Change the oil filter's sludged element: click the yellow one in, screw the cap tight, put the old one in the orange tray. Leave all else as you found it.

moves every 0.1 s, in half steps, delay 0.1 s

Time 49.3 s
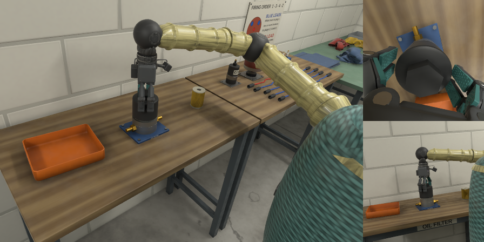C533 R481614450500600499501499400101e584574509

R501498498500594500500
R500500500501602498500
R500500500500604500500e505476496
R501498498500604500500
R500500500500604500500e505480496
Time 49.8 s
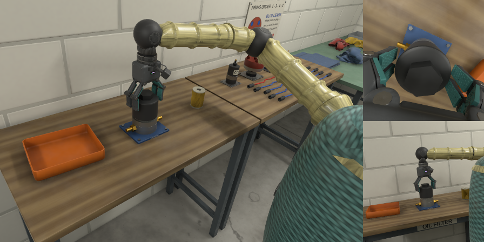C533 R481614449500600500419500441101e586567508

R498498499500602500500
R500500500500604500500
R500500500500604500500
R501498498500602500500e506476494
R500500500500602500500
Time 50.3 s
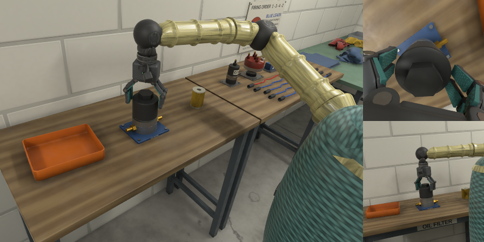C533 R481614450500600500406500534101e587560506

R500500500500604500500
R501500498500604500500
R499498497500604500500e506470490
R500498500500602500500
R499500502500604500500
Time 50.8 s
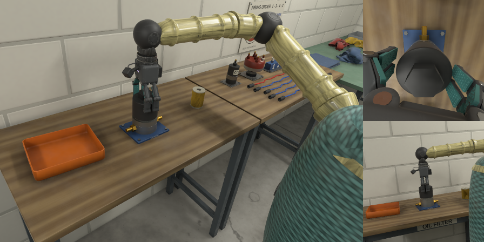C533 R481614450500600500475500597101e588552503

R501500498500604500500
R501498498500604500500e506468485
R500498500500602500500
R499500502500606500500
R501498498500604500500
